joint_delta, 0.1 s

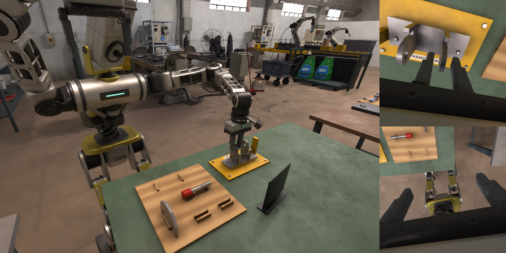R joints 153 10 -120 55 -32 115 -138, 391 -98 491, 0 0 -100, 0 -100 0, 110. L joints 112 59 -120 90 101 -79 19, 471 359 98, 0 0 -100, -13 -99 0, 30. Torso joints 390. Base. Camera 891 -241 534, -70 57 -44, 63 78 2

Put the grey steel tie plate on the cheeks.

R500500500499500501499500 L543489495498525467502500 B500500500
